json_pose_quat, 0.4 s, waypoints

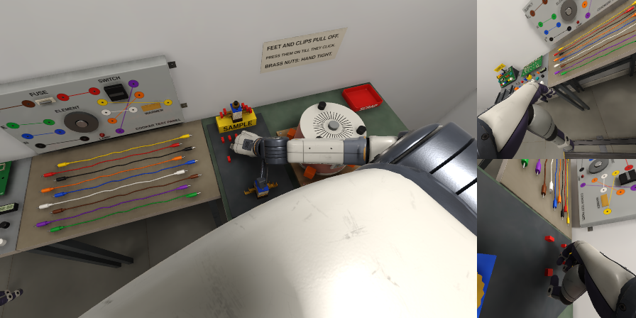R 458 -315 811, 32 -40 -86, 78 63 -1, 12, tips 17 28 106, 18 66 107, 6 44 75, -10 40 66, -21 39 59. L 319 379 932, 0 0 -100, -100 0 0, 96, tips 15 12 123, 21 -106 124, 4 -106 125, -13 -107 122, -28 -104 102. Base. Head -34 60. Camera 105 -38 1525, 41 -28 -87, -56 -83 0
{"right": {"position": [0.458, -0.315, 0.811], "rotation": [0.237, 0.415, 0.871, -0.117], "gripper": 0.012, "thumb": [0.017, 0.028, 0.106], "index": [0.018, 0.066, 0.107], "middle": [0.006, 0.044, 0.075], "ring": [-0.010, 0.040, 0.066], "little": [-0.021, 0.039, 0.059]}, "left": {"position": [0.319, 0.379, 0.932], "rotation": [0.000, -0.707, 0.707, 0.000], "gripper": 0.096, "thumb": [0.015, 0.012, 0.123], "index": [0.021, -0.106, 0.124], "middle": [0.004, -0.106, 0.125], "ring": [-0.013, -0.107, 0.122], "little": [-0.028, -0.104, 0.102]}, "base": [0.000, 0.000, 0.000], "head": [-0.594, 1.052]}

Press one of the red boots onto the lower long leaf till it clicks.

{"right": {"position": [0.458, -0.317, 0.820], "rotation": [0.265, 0.625, 0.694, -0.241], "thumb": [0.017, 0.027, 0.106], "middle": [0.006, 0.044, 0.074], "ring": [-0.010, 0.041, 0.066]}, "left": {"position": [0.319, 0.380, 0.932]}, "head": [-0.596, 1.050]}
